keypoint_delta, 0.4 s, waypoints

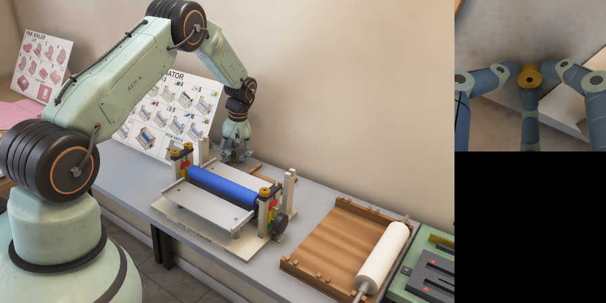R 20 626 1064, -7 100 6, -87 -9 48, 24, tips 0 -21 146, 17 10 147, -17 10 147. Base. Camera 644, 0 49 87, 100 0 0

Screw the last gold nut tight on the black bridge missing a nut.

R500500500484498509516502491t500504499i495497499m506496499
